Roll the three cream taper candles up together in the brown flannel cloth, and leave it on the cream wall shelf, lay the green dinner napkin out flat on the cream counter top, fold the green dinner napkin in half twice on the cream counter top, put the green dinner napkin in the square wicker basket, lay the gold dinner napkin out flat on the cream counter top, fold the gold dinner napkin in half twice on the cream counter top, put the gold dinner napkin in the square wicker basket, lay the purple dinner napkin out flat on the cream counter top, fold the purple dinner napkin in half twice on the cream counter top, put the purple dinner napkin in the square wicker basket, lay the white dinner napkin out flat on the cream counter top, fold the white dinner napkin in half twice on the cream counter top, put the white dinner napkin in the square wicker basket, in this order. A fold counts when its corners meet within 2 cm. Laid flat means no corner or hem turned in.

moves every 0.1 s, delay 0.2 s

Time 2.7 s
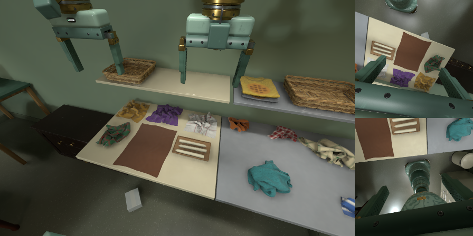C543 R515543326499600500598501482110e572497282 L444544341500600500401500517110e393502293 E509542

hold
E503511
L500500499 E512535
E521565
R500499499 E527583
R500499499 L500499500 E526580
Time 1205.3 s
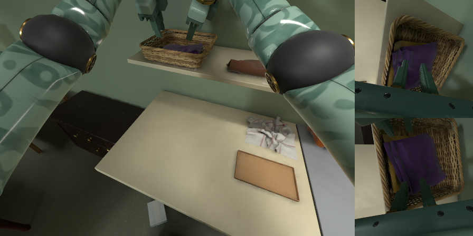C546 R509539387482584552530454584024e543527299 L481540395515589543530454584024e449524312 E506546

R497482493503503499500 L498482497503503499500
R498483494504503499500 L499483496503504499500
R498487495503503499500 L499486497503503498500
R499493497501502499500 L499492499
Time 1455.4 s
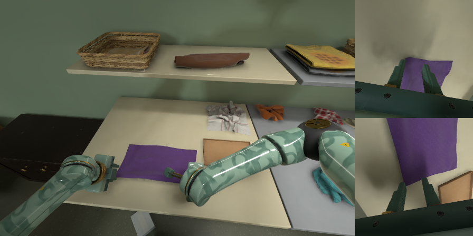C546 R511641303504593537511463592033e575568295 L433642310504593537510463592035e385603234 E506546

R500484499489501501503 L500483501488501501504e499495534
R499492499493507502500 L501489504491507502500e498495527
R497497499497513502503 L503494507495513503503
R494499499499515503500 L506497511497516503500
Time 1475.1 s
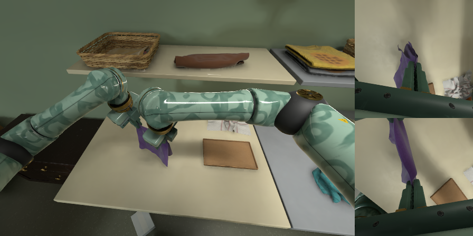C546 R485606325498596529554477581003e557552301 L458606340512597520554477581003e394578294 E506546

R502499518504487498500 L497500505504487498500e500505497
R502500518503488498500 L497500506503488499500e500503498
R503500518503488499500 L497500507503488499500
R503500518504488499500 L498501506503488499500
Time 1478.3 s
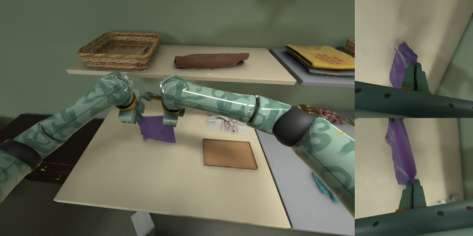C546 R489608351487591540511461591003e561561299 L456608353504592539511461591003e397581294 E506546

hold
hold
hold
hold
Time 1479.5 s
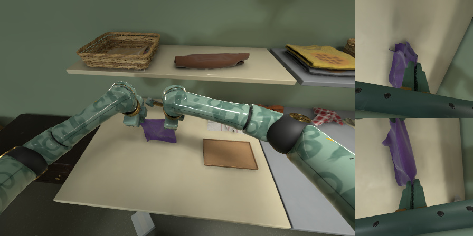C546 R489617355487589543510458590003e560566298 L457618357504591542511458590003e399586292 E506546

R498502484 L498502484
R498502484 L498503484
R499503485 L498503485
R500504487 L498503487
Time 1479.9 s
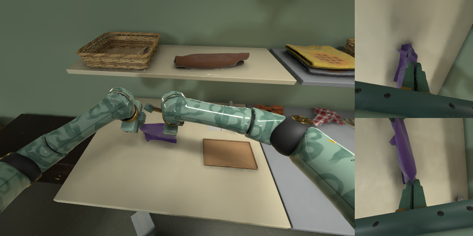C546 R489618349487589544510457590003e562567298 L456618351505590542511457590003e397588289 E506546

R499504488501500500500 L499505488
R499505488 L499506488501499500500
R499506488 L499506489
R499506488 L499506489501500500500
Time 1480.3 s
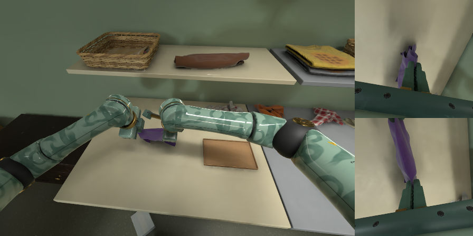C546 R488620343487589544510457590003e563569297 L455620345504590542511457590003e394589286 E506546

R499507488501500500500 L499507489
R499507489 L499507488
R499508489501500499500 L499508488501500500500
R499509489501500499500 L499509488
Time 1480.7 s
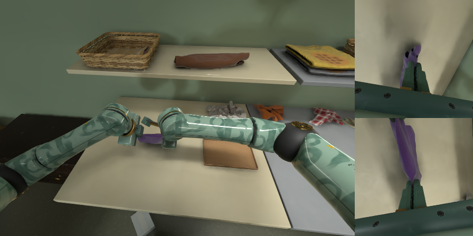C546 R487623338487588545510456589003e564571296 L455623341504590544510456589003e392590282 E506546

R499509488 L498510489
R499509488501500500500 L499510489501500500500
R499512488501500500500 L499511489
R499514488 L499513488501500499500
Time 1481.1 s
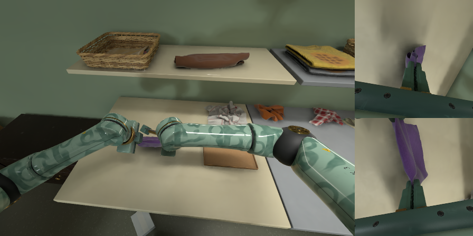C546 R487627334488588546510455589003e564574295 L454628336505589545510455589003e390591279 E506546

R499515489502500500500 L499515488502500499500
R499515489 L498516489502500500500
R499515488502500500500 L499516489502500500500
R499514489 L499514489
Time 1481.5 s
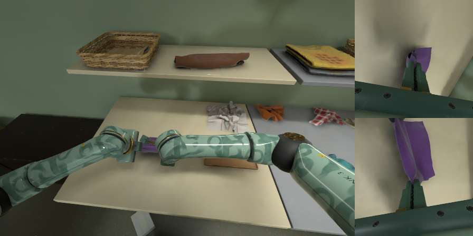C546 R486633329488587548510453588003e564578293 L454634331505588547510453588003e387593274 E506546

R499513489502499500500 L499513489502500500500
R499512489 L499512490
R500511490502500500500 L499511490502500500500
R499510490 L499509490
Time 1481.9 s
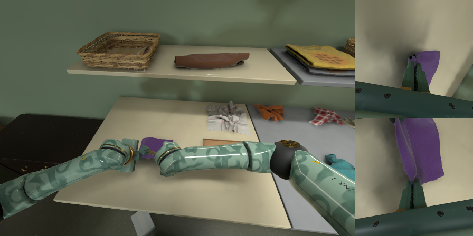C546 R486639324488586550510451587003e563582291 L453640326505587549510451587003e386595269 E506546

R499508490502500499500 L499509490502500500500
R499507490 L499508490
R499507489501500500500 L499507488501500500500
R499506488501500500500 L498506488501499500500
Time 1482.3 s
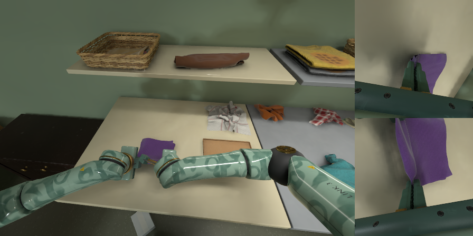C546 R485643320489585552510449585003e563586289 L453644322506586551510449585003e384596265 E506546

R499504488502500500500 L498505489501499500500
R499503490 L499503491501500500500
R500502495 L500502494
hold
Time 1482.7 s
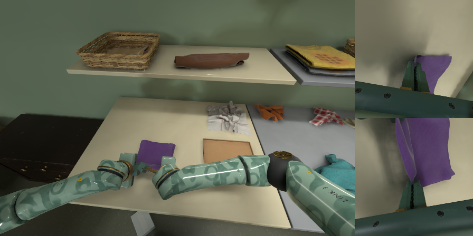C546 R485646315488584554510447584003e562589287 L452647318505585552510448585003e383596261 E506546

L500500500
hold
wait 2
R500498500500500500512 L500498500500500500512
R500497500500500500527 L500497500500500500527
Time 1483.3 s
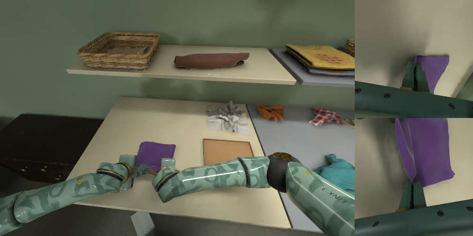C546 R485646315488584554510447584003e562589286 L452647317506585552510447584003e383596260 E506546

R501496500 L500496500
R500495499 L500495499
R500495496 L500495496
R499496492498500500500 L500496492499500500500
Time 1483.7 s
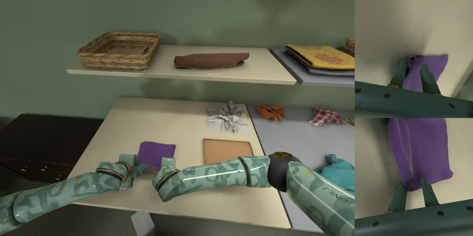C546 R485645315489584554510447584030e562589286 L452646317506585552510447584030e383596260 E506546

R499496489497500500500 L499497488497500500500
R498496486497500500503e499499501 L498496487497500500503
R499496487497500500500 L499495488496500500500
R499494491496500500500 L499494490496500501500
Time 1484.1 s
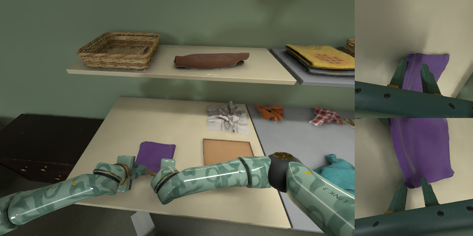C546 R484643311488585551510450586030e562589286 L452644313506586550510450586030e382596260 E506546

R500489495494500500500 L500489494495500501500
R500483498493500501505 L500484498494500501504
R500478499493500501500 L500478500493500501500
R500475499492500500500 L500475500492500501503
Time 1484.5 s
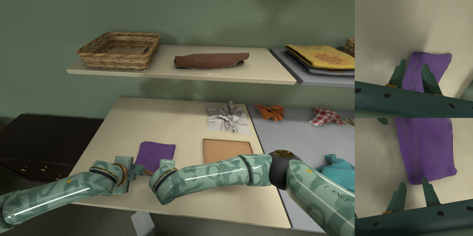C546 R484640308488588545510456589038e562588287 L451640309505590544510455589037e381595260 E506546

R500477500492500500500 L500478500491500501500
R500484501493500501506 L500483501492500500503
R501492503495500502500 L499489503493501496500
R502497506497499503504 L497495505494502493504
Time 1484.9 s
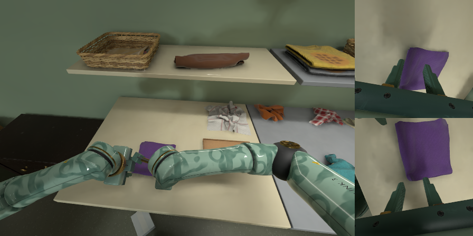C546 R484630307486593535510466594044e563583290 L451631310504594534511466594043e383593266 E506546

R503499508499499503500 L493498508495502491500
R504500511500499503504 L490498512495502490503
R505501513499499504500 L486497515496503489500
R507501514499499504503 L484497516496503489503
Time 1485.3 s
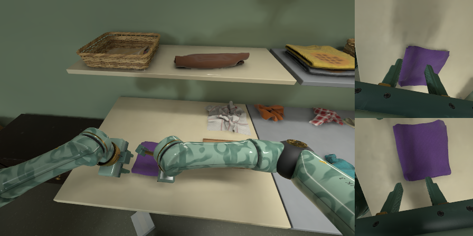C546 R485629310482593531511470595052e566582291 L449629312514596525510474596050e379588267 E506546

R508501515499499504500 L483497518495503490500
R508500516499499503504 L482497519495502490504
R508500516499499503500 L483498519496502489500
R508500516499500503504 L484498518496503489503
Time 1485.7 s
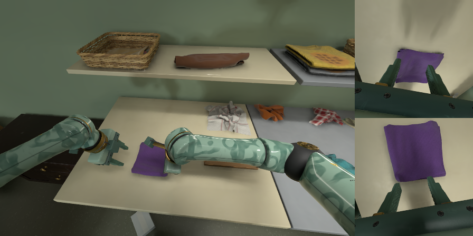C546 R488629317477593529511473596059e571582289 L442628320530594516511480597057e372581264 E506546

R507501515499499503500 L488498517496503490500
R507501514499499503503 L491498516496502490500
R506500512 L494500515495501490500
R505500510500500502504 L496503514496501490503
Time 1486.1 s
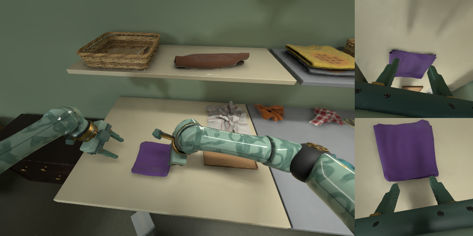C546 R491629324472592527511475596066e575582288 L436627328545589509511485598060e371579264 E506546

R504499508500500502500 L497507515496501490500
R503500505500500502500 L497510516495501490500
L498512517495501490500
L498514516496500491504
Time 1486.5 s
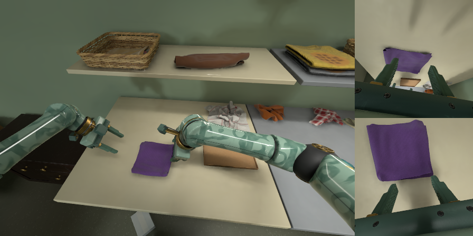C546 R493629328469591527511475596070e577582288 L434629335558581501511490599063e374582267 E506546

L499515515497500491500
L499514514496500491500
L500513512496501492500
L500511510497501493503
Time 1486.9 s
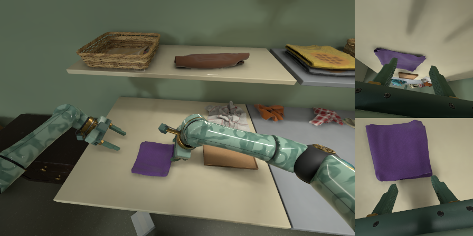C546 R494629328469591527511475596070e578582287 L434635342570572496511495599067e381587273 E506546

L500508506497500494500
L500504503498500495500
L500502501499500497500
L500500501
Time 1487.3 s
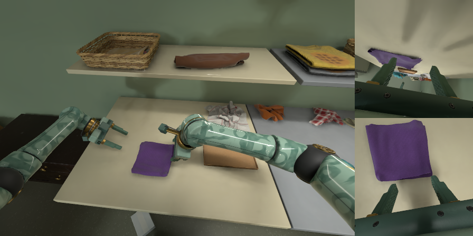C546 R494630328469591527511475596070e578582287 L434640345577563491511500599070e389590279 E506546

hold
hold
R499500499499499500493 L501499498501500503494
R499500498499499500485 L501498496502499505487
R498501498 L503497494503499507500
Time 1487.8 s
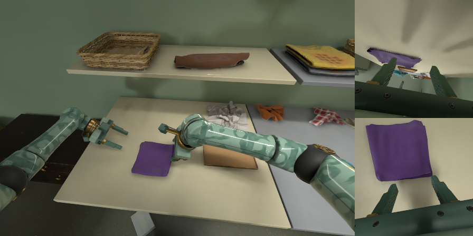C546 R493630328469591527511475596070e578582287 L434640346578562491511500599070e390590280 E506546

R497502497500500500492 L505495491503499508494
R496503496 L507493489503499509500
R495503496499500500492 L508492487503500509493
R494504496 L509492485504500510500
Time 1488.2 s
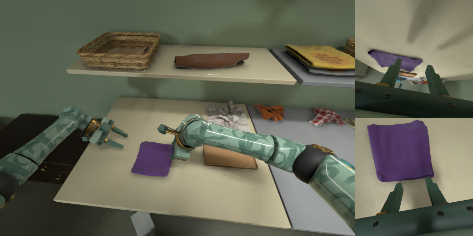C546 R493630327469591526511476597047e577582287 L435639344572570494510497599051e386590276 E506546

R494505495499501500492 L509491484504499510494
R494505495 L510491484504499510500
R494505495499500501493 L511492484504500510494e493496493
R494506495 L511493485504500511500
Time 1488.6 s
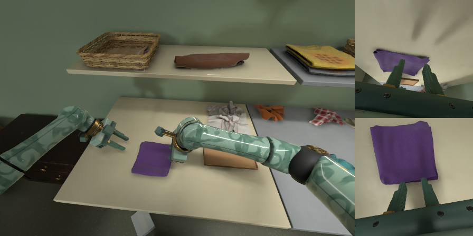C546 R490632326469592525511478597031e575583287 L439636337560580499510493599038e380587271 E506546

R494506495499500500492 L510494486504499511493
R494506495 L510495487504499510500
R494506495500500500493 L509498489503499510495
R495506495499500500500 L508501491502499510500
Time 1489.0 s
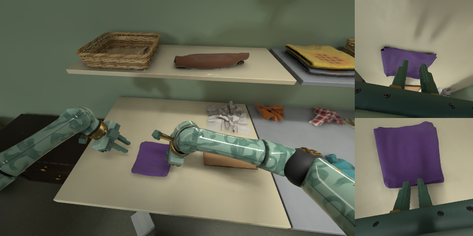C546 R487635324468592523511479597016e573585287 L443633331547588506510488599025e377585268 E506546

R496506496499500500493 L509504491502499511495
R496506496 L510508491502499511500
R497506496 L510511492502498511495
R498506497499500500500 L509513492502498511500
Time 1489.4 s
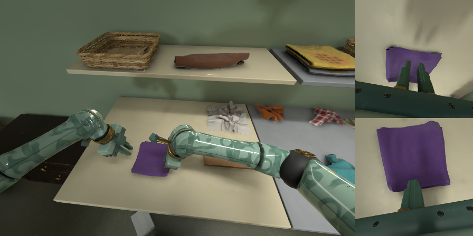C546 R485638322468592522511480597000e570587286 L447633327532594510511485598015e378585270 E506546

R498506498 L509514492502498511500
R498506498499500501500 L508515494502499511500
R498506497 L507515495502499510490
R499506498499500500500 L505513496502498508500
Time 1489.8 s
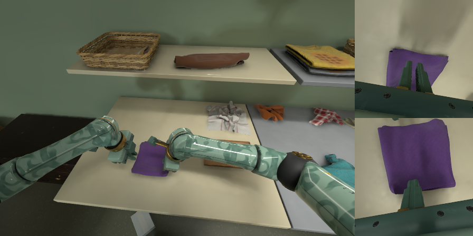C546 R484641321468592521511481598000e569588286 L451639323516598514511484598010e384590274 E506546

R499507498 L503511497501499507500
R500507499 L501510498
R500507500 L500509499
R500507499 L500508499500500500500
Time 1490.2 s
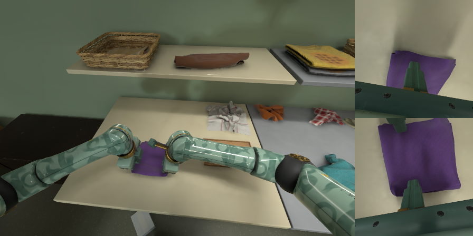C546 R483644320468593520511483598000e568590285 L453645322503598517511483598000e389594276 E506546

R500507499 L500507500
R501506500 L500506499
R500504500 L500504499
hold
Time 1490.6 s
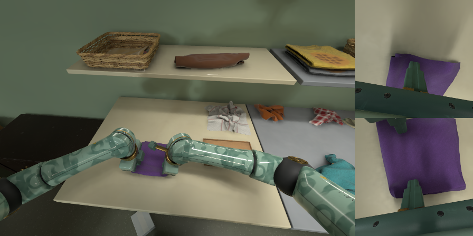C546 R483647320468593520511483598000e568591284 L453648322502599517511483598000e390595275 E506546

hold
hold
R500502498 L500502498
R500502495 L500502495
R500502492499500500500 L499502491499500500500
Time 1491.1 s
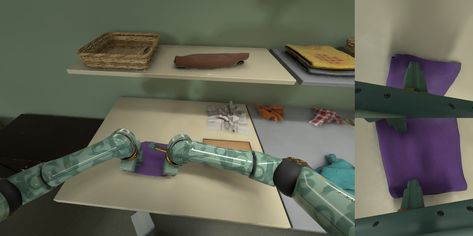C546 R483648320468592520511483598000e568591284 L453649322502598517511483598000e390595275 E506546

R499502488498500500500 L499502486498500500500
R499502483497500500500 L498502483497500500500
R498502479497500500500 L498502479497500501500
R498502476 L497503477497500501500e495502489
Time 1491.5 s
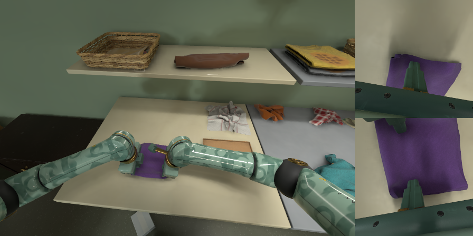C546 R483648317468593519511484598000e568592283 L453649319502599516511483598000e389595274 E506546

R498502475498500500500 L497503475497500500500
R498502474497500500500 L497502473497500500500
R497502475496500500500 L497503474497500500500
R497502476 L497503476497500500500
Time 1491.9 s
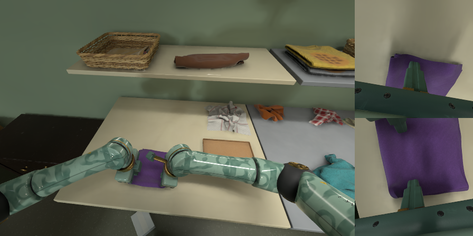C546 R482648308467593517512486598000e569594281 L452649310501599513511487598000e387595270 E506546

R498502478497499500500 L498503478497500500500
R499502481 L498503481497500501500
R499502486498500500500 L499503485497500501500
R499502491498500500500 L499503490
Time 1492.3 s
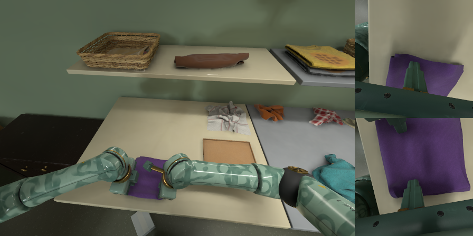C546 R481648298467593513511490599000e570596279 L450649300501599510511490599000e384594266 E506546

R500502495
R500502497
hold
hold
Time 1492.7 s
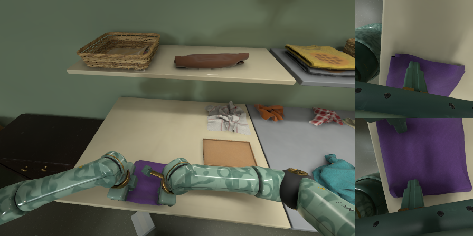C546 R480648294466594511511492599000e570597279 L450649296500600508512492599000e383594266 E506546

hold
R500498499 L500499498
R500494499 L500495498
R500488500 L500489499
R500485500 L500485500
R500487500 L500486500
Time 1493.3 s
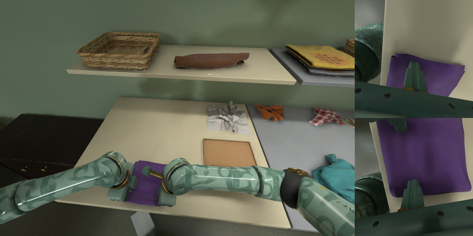C546 R480647294467594510511493599000e570596279 L450648295500600507512493599000e383594266 E506546

R500490500 L499490500
R500494499 L500494500
hold
R500500500
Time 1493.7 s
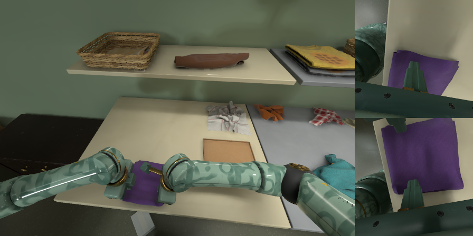C546 R480642294467594511511493599000e570594281 L450643295500600508512492599000e382592268 E506546

L500500499
hold
R500500500 L500500500
R500500501 L500500502 B498500500
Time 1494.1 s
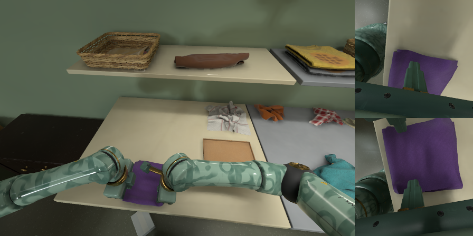C546 R480641294467594510511493599000e570594281 L450642295500600507512493599000e382592268 E506546

R501499503 L501500503 B497500500
R501499504 L501499503 B496500500
R501500505 L501499505 B495500500
R500500506 L500500507 B493500500
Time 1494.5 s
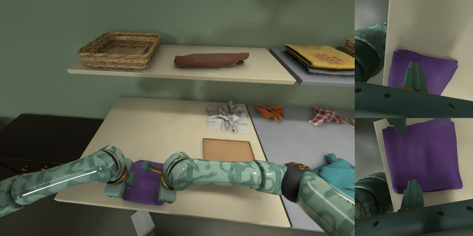C546 R480641295467594511511493599000e570593282 L450642296500600507511493599000e382592269 E506546

R501500507 L500500508 B492500500
R501499508 L501499508 B491500500
R501499510 L502499509 B491500500
R501500511 L501500510 B490500500
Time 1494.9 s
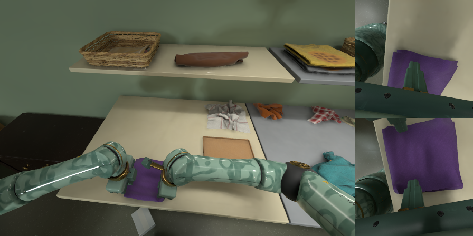C546 R481641298467594510511493599000e570593282 L450642300500600507511493599000e383592270 E506546

R501500512 L501500511 B488500500
R501500511 L501499512 B487500500
R501500512 L501499513 B487500500
R501499514 L502500514 B486500500
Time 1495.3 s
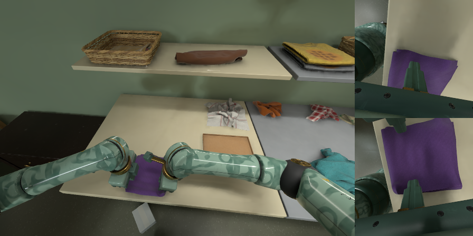C546 R481641303467594510511493599000e570592283 L451642304500600507512493599000e385592272 E506546

R502499515 L502500514 B485500500
R502499515 L502499514 B485500500
R502500515 L502499515e507503506 B484500500
R501500516 L502500517e507504505 B484500500
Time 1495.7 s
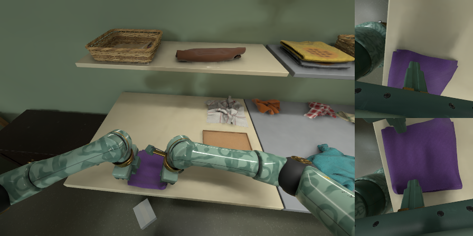C546 R482641309467594510511493599000e570590285 L452642310500600507511493599000e387592275 E506546

R501500516 L501499516500500500500 B484500500
R502499516 L501499516 B483500500
R502500516 L502499516 B483500500
R502500517 L502499517 B483500500
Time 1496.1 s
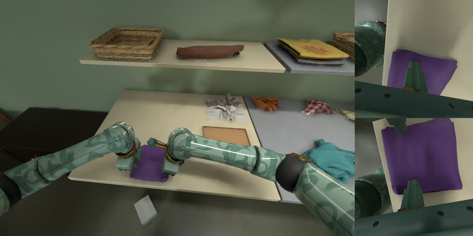C546 R483641316466594510511493599000e569589286 L452642318500600507511493599000e390593278 E506546

R502500517 L502499517 B483500500
R502499517 L502500517 B483500500
R501499516 L502499517 B483500500
R501499516 L502499516 B483500500
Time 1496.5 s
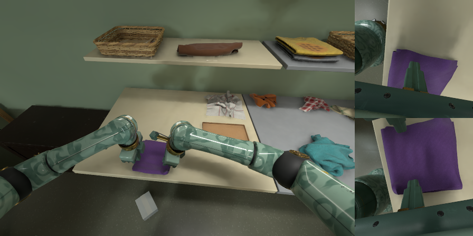C546 R484641323466594510511493599000e567587287 L453642325500600507511493599000e393593282 E506546

R502500516 L502500516 B483500500
R502499516 L501500515 B484500500
R501499514 L502499514 B485500500
R501500514 L502499515 B485500500
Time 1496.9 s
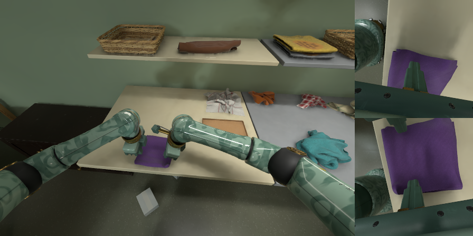C546 R485641331466594510511493599000e565586289 L454642332500600507511493599000e397592285 E506546

R502500514 L502499514 B486500500
R502499513 L501499512 B487500500
R501499512 L501500512 B488500500
R501500511 L501500511 B488500500
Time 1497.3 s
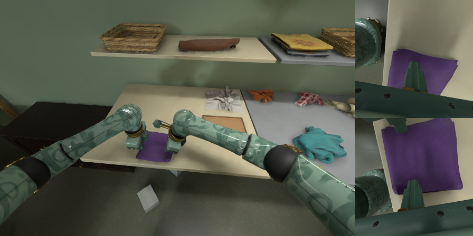C546 R485641337466594510511493599000e563585290 L455642339500600507511493599000e401592288 E506546

R501500510 L501499510 B489500500
R501499509 L501499509 B490500500
R501499509 L501499509 B491500500
R501500508 L501500507 B492500500
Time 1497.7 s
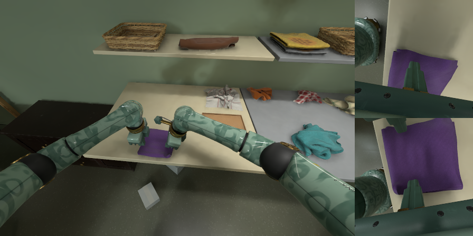C546 R486641342466594510511493599000e560583291 L455642343500600507511493599000e403592290 E506546

R501500506 L501500506 B494500500
R500500505 L501499505 B495500500
R500500504 L501499504 B496500500
R500499502 L500499503 B497500500
